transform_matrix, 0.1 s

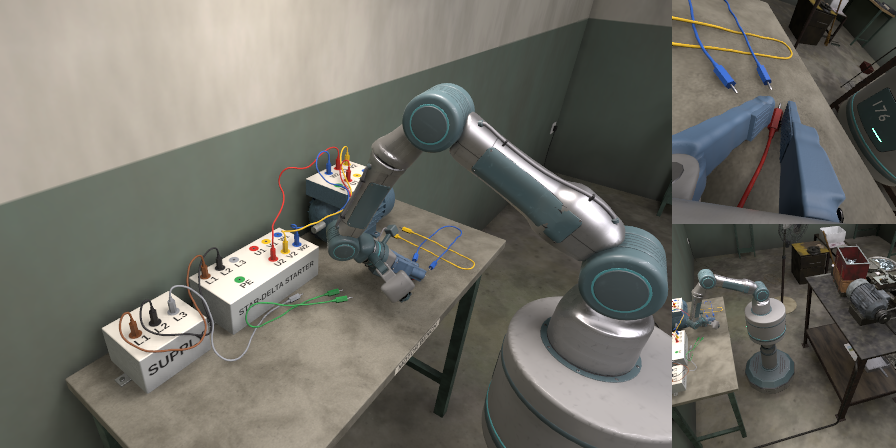R 450 32 20, -29 -80 -53, -96 27 12, 14. Base. Camera -196 765 731, 70 -50 -52, -56 -83 4
matrix: -0.042 -0.956 -0.289 0.450 -0.538 0.265 -0.800 0.032 0.842 0.121 -0.526 0.020; gripper: 0.014
base: 0.000 0.000 0.000

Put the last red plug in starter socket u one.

matrix: -0.074 -0.965 -0.252 0.449 -0.424 0.259 -0.868 0.034 0.902 0.042 -0.429 0.019; gripper: 0.013
